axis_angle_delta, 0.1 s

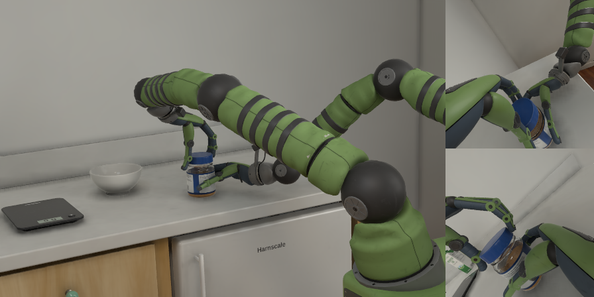R 802 250 37, 29 92 -25, 95 -30 1, 79, tips 16 -6 146, 23 88 144, 6 89 144. L 807 250 104, 5 -16 -99, -31 94 -17, 86, tips 15 11 143, 23 -91 144, 6 -89 144. Camera -1008 1093 566, 87 -44 -21, -46 -89 -5

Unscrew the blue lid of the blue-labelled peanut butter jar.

right position: 0.0 0.0 0.0; rotation: 0.20 0.98 0.00 0.2; gripper: 6.4; thumb: 0.2 2.6 0.4; index: -0.2 -2.6 -0.4; middle: 0.0 -1.4 -0.2
left position: 0.0 0.0 0.1; rotation: -0.01 0.01 1.00 5.0; gripper: 8.0; thumb: 0.0 -0.4 0.2; index: -0.1 0.5 0.0; middle: 0.0 0.2 -0.1
